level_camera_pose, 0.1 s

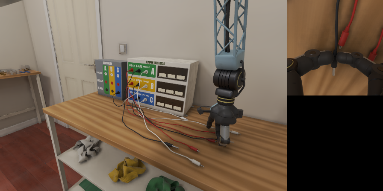R 340 380 512, 7 100 -2, 28 0 96, 4, tips 0 -15 156, 30 112 166, 0 12 158, -30 108 170. Camera 1222, 1 33 94, 100 -3 0
R585595378507600498528500596004t500500500i500500500m500500500r500500500

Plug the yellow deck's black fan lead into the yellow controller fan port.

R585591378507600497528501596000t500519488i500492505m500470478r500494504
